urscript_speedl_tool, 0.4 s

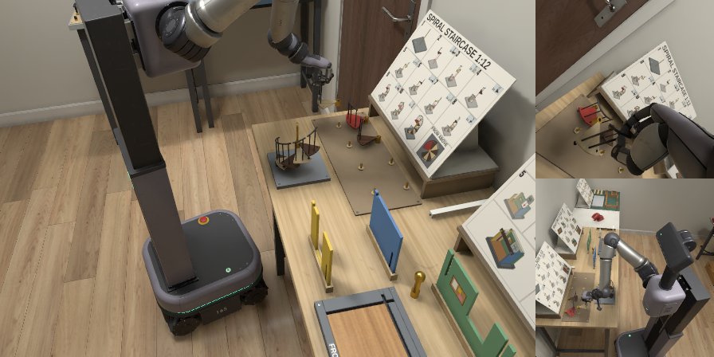R 131 688 1168, 17 97 -15, 99 -17 3, 0, tips 15 31 90, 17 42 92, 6 38 53, -9 36 47. Base. Camera 856, -3 67 74, 100 5 0

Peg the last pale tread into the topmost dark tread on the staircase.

speedl(in_tool([-0.014, -0.083, -0.132, 0.10, -0.12, 0.70]), a=5)
rq_move(255)
set_thumb([0.000, 0.000, 0.000])
set_index([0.000, 0.000, 0.000])
set_middle([0.000, 0.000, 0.000])
set_ring([0.000, 0.000, 0.000])
set_base([0.000, 0.000, 0.000])
